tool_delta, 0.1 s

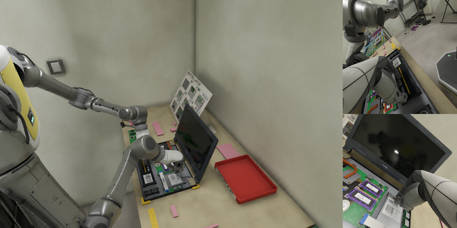R -16 703 669, 10 99 3, 95 -10 29, 0, tips 18 45 134, 18 56 135, 7 48 68, -12 46 60. L -177 723 775, 1 100 -1, -29 1 96, 28, tips 14 -20 134, 16 -81 136, 7 -47 80, -11 -44 71. Base. Camera 1602, -3 52 86, 100 6 0

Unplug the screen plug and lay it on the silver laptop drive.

R493496513500500500500t504530484i507467481m500500500 L502501507499501500499t500498500i501501501m501500500r500500500 B500500500
